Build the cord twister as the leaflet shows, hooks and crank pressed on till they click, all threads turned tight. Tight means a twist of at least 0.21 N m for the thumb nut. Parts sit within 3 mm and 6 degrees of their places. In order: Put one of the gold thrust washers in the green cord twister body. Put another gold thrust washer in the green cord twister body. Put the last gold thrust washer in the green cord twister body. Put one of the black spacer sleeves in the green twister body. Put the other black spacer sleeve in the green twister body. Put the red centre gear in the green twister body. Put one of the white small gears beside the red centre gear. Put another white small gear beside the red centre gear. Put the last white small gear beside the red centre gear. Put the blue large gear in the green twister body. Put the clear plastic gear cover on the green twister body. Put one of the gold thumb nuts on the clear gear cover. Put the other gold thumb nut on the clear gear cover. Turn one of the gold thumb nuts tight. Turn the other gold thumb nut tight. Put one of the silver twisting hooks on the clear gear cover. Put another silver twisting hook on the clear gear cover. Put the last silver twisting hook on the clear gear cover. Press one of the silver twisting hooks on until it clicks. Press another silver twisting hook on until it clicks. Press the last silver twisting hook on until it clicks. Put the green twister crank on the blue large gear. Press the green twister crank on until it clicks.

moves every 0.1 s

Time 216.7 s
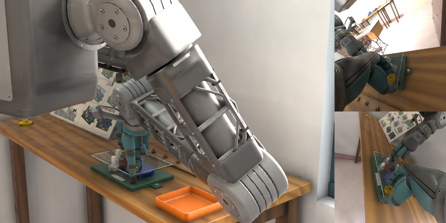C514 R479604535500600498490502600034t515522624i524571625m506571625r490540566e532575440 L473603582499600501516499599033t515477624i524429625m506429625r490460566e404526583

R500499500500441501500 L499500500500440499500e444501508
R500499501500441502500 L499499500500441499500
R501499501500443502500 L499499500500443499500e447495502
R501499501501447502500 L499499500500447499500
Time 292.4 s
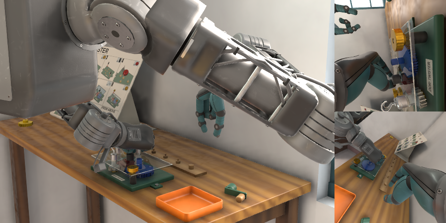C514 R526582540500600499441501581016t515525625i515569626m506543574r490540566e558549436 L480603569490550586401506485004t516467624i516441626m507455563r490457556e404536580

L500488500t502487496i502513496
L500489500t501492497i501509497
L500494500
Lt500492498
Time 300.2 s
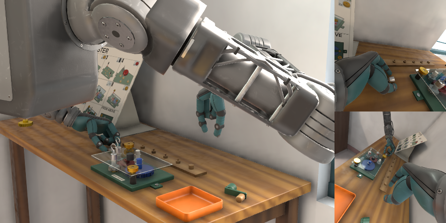C514 R526582540500600499441501581016t515525625i515569626m506543574r490540566e558549436 L458614603547566441422500438016t515475624i515431626m506457574r490460566e366518584

L500503501500499499500e501504500
Le500501500
Lt499496500i500505500
hold
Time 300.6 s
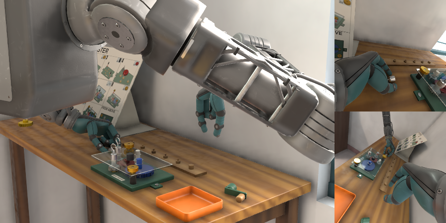C514 R526582540500600499441501581016t515525625i515569626m506543574r490540566e558549436 L458614604548565441422501437015t516474624i515432626m506457574r490460566e366519584

Li500506500
Lt499496500i500506500
Li500506500
Lt499496500i500506500
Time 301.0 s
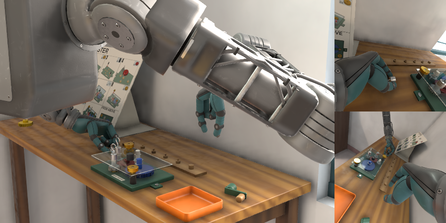C514 R526582540500600499441501581016t515525625i515569626m506543574r490540566e558549436 L458614604548565441422501437007t516470624i515440626m506457574r490460566e366519584

Lt499496500
Lt500494498i501507497m500500499
Lt500487496i502514495m500500497r500500497
Lt501481493i503518492
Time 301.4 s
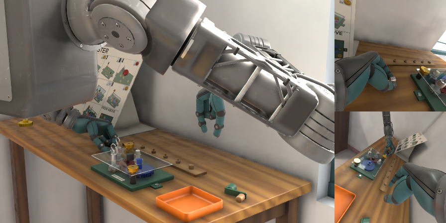C514 R526582540500600499441501581016t515525625i515569626m506543574r490540566e558549436 L458614604548565441422501437005t516470624i516443625m506457573r490460565e366519584

Lt500487496i502512496m500500497r500500497
Lt500489497i502510497m500500497r500500497
Lt500493498i501507498m500500497
Lm500500497r500500497
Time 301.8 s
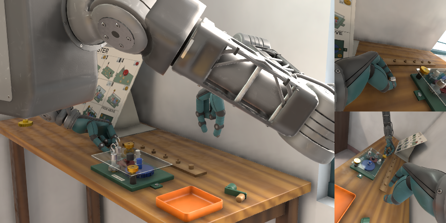C514 R526582540500600499441501581016t515525625i515569626m506543574r490540566e558549436 L458614604548565441422501437005t516469624i516442626m506456570r490460561e366519584

Lm500500497r500499497
L500499499t500492498m500500497
L501491498502501501500e493495499
L503481496505501503500m500500497r500499498e486489498
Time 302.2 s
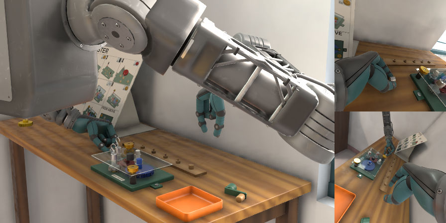C514 R526582540500600499441501581016t515525625i515569626m506543574r490540566e558549436 L458613603548566442422501437005t515469624i516442626m506456566r490459558e365518584

L506477492510502505500e483483497
L509478487515504507500t501491498i501508497m500499498e487480498
L511480484518505508500t501489497i502510496r500499499e494474500
Re500500500 L511481484519504508500t501487496i502512495m500499499e502471502
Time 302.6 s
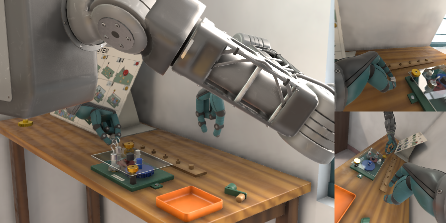C514 R526582540500600499441501581016t515525625i515569626m506543574r490540566e558549436 L461605599539580454419505441006t515469624i516443625m506455564r490458556e360511583

L511482484518504508500t502485496i503513495
L511482484518505508500t502483495i502515495
L511482484518505508500t502482494i502517493
L510482484519504508500i502517493e517470501
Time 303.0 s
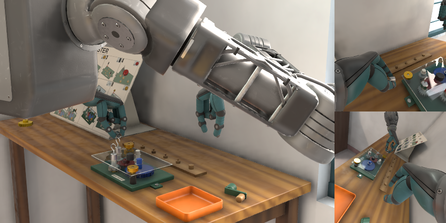C514 R526582540500600499441501581016t515525625i515569626m506543574r490540566e558549436 L465599594529592471416510447005t515468624i516442625m506455563r490457556e364498584

L510483484519504509500e517475500
L510484483518504509500e516481500
L510485483518504509500e514487501
L511486483518504508500e515493502
